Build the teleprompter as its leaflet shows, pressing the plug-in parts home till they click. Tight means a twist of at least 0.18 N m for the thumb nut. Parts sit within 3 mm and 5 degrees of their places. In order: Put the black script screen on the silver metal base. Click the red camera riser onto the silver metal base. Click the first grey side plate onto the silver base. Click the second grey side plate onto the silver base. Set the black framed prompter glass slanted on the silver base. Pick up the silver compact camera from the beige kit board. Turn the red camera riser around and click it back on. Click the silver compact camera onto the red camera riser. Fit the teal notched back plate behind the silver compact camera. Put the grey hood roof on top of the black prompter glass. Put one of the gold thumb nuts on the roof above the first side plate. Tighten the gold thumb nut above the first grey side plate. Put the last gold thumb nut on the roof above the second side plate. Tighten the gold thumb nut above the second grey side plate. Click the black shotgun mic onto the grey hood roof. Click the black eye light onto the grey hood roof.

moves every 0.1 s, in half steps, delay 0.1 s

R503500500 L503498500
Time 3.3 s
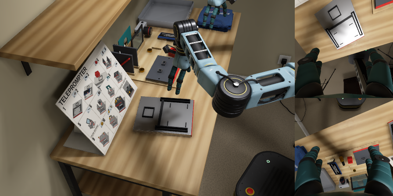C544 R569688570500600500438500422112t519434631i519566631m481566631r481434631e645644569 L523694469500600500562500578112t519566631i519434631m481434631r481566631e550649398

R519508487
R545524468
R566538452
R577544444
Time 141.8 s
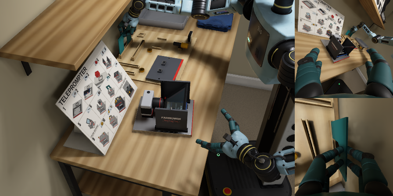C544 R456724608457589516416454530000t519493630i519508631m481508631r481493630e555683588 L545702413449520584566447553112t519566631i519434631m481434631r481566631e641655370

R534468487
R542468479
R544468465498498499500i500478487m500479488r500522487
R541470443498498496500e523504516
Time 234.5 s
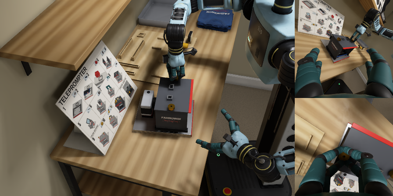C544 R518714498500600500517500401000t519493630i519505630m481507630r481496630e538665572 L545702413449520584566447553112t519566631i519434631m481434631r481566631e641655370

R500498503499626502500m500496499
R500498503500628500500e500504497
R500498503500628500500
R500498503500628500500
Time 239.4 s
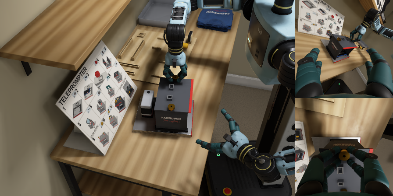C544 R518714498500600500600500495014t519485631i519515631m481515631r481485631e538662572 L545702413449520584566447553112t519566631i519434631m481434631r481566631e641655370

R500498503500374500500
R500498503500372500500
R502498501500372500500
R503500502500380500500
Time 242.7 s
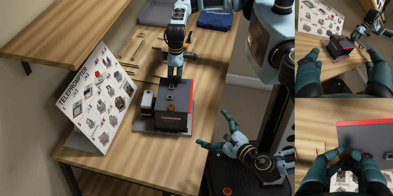C544 R518714498500600500470500405000t519494631i519507631m481506630r481495630e538665572 L545702413449520584566447553112t519566631i519434631m481434631r481566631e641655370

R502500501500628500500e501506498
R502498501500626500500
R502498501499626502500
R502498501500628500500
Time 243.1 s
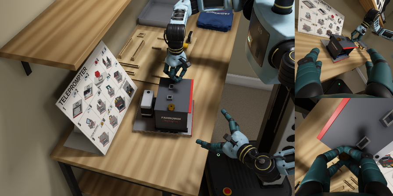C544 R518714498500600500411500454000t519494631i519507631m481506630r481495630e539667572 L545702413449520584566447553112t519566631i519434631m481434631r481566631e641655370

R502500501500628500500
R502500501500628500500
R502500501500626500500e501508498
R502498501500626500500
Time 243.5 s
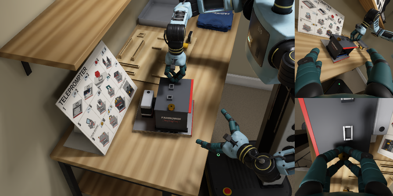C544 R518715498500600500405500530000t519494631i519507631m481506630r481495630e539670571 L545702413449520584566447553112t519566631i519434631m481434631r481566631e641655370

R500498503499626502500
R500498503499628502500
R500500503500628500500i500494497
R502500501500620500500
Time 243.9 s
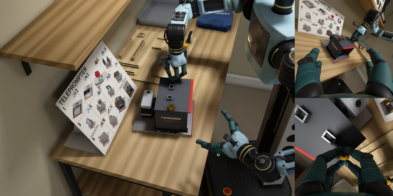C544 R518714498500600499453500588000t519494631i519507631m481506630r481495630e540672571 L545702413449520584566447553112t519566631i519434631m481434631r481566631e641655370

R502500501500584500500e501506496
hold
R500498503500514500500
Rt500504499i500496498m500498499r500502499
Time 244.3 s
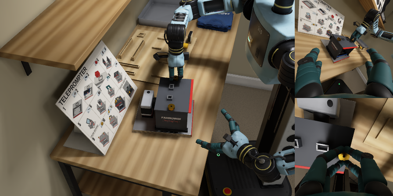C544 R518715498500600499497501600000t519494631i519507631m481506630r481495630e540674570 L545702413449520584566447553112t519566631i519434631m481434631r481566631e641655370

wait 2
R500500503500498500500t500500499i500498499m500500499r500499500
Rt500495500i500504500m500505501r500494501
R500498503500496500500t500491500i500507500m500508501r500490501
R502498501500488500500i500508500m500509501r500490501
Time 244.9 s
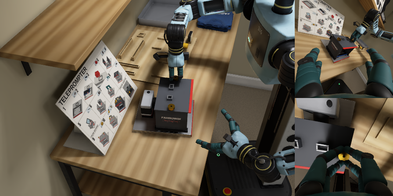C544 R518715498500600499498501600000t519494631i519507631m481507630r481495630e540674571 L545702413449520584566447553112t519566631i519434631m481434631r481566631e641655370

R502498501500452500500r500491501
R502500501500414500500m500503500r500496500
R502500501499386502500i500501500r500499500
R503500502499376502500r500501500
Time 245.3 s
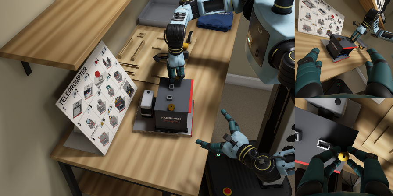C544 R518714498500600500481500598013t519486631i519515631m481515631r481484631e540673570 L545702413449520584566447553112t519566631i519434631m481434631r481566631e641655370

R503500502500374500500e497482505
R502498504500372500500
R500498503500372500500
R502498501500372500500
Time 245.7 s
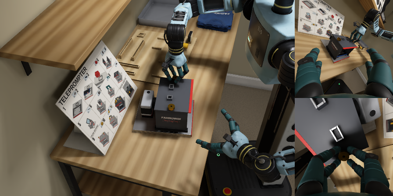C544 R518715498500600500419500559014t519485631i519515631m481515631r481484631e539670571 L545702413449520584566447553112t519566631i519434631m481434631r481566631e641655370

R502498501500374500500
R503500502500374500500
R503500502500374500500e498486503
R502500501499372502500
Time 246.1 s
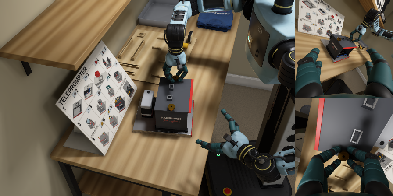C544 R518714498500600500403500475014t519485631i519515631m481515631r481485631e539668571 L545702413449520584566447553112t519566631i519434631m481434631r481566631e641655370

R502498501499372502500
R502498501500372500500
R500498503500372500500
R500500503500374500500e497484500
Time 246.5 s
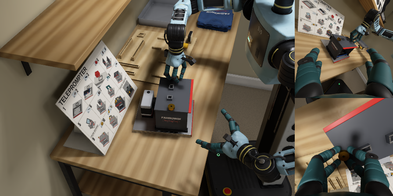C544 R518714498500600499449499414014t519485631i519515631m481515631r481485631e539666572 L545702413449520584566447553112t519566631i519434631m481434631r481566631e641655370

R502500501500374500500
R503500502502374501500
R502498501500372503500
R502498501499372502500
